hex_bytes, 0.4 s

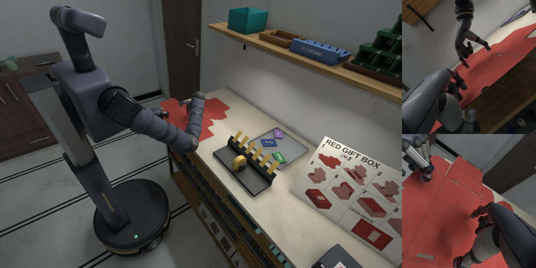R -49 777 1031, 1 100 -4, -39 4 92, 61, tips 15 -4 124, 15 101 124, 6 43 74, -10 40 66, -21 39 60. L -226 808 1017, 46 87 19, -80 50 -33, 27, tips 16 -17 106, 16 -76 108, 6 -43 74, -10 -40 66, -21 -39 60. Base. Camera 807, 2 67 74, 100 -2 0

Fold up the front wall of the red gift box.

7FF80A8E680080080041F7FA7F67F88008008008008008008008008008008008007BA7358C7800800800B7B800800800800800800800800800800800800800800800800800800
